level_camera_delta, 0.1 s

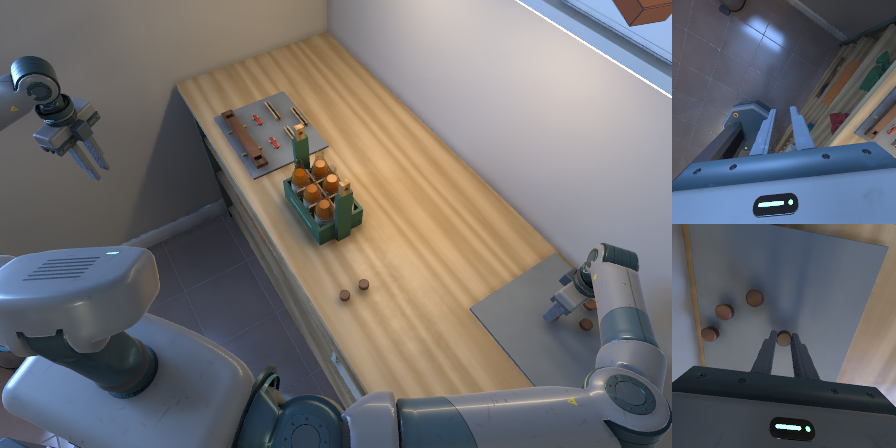R 546 984 394, 0 100 0, -85 0 -52, 26. L -575 775 678, 0 100 0, 35 0 94, 24. Base. Camera 1034, 0 83 56, 100 0 0

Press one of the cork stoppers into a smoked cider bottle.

R479463514500500500474 L500500500500500500500 B500500500
